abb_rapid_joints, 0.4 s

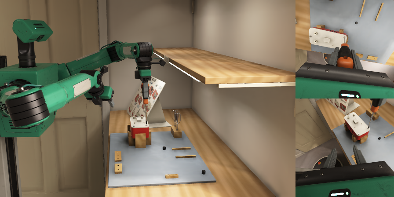R joints 106 64 -92 138 -76 43 1, 420 -96 252, 20 74 -64, 96 -27 -1, 46. L joints 112 19 -94 88 -72 94 -104, 591 23 270, 3 1 -100, 12 -99 0, 32. Torso joints 608. Base. Camera 595 -1499 577, 0 98 -21, 100 -1 -1
T_ROB_R: MoveAbsJ [106.3,63.7,-91.6,138.3,-76.0,43.3,0.9], vmax, fine, tool0;
T_ROB_R: g_MoveTo 46.4;
T_ROB_L: MoveAbsJ [111.6,18.8,-94.0,87.6,-71.7,93.6,-104.2], vmax, fine, tool0;
T_ROB_L: g_MoveTo 32.5;
Set_torso [607.6];
Set_base [0.0,0.0,0.0];

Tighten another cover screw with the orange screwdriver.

T_ROB_L: MoveAbsJ [115.0,18.5,-98.8,87.3,-68.1,90.2,-54.5], vmax, fine, tool0;
T_ROB_L: g_MoveTo 22.7;
